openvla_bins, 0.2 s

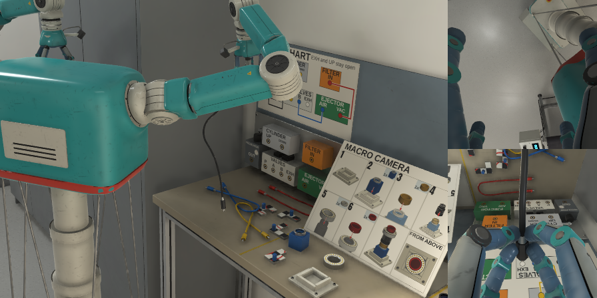R 81 -216 1604, 12 84 53, 11 -54 84, 13, tips 0 -12 122, 12 0 123, 0 15 123, -15 0 123. L -531 -252 1698, -2 93 37, 95 14 -29, 126, tips 0 73 123, 73 0 123, 0 -73 123, -73 0 123. Camera 835, 3 -93 -37

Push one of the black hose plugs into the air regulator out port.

128 128 128 128 128 128 0 128 128 128 128 128 128 128 128 128 128 128 128 128 128 128 128 128 128 255 128 128 128 128 128 128 128 128 128 128 128 128
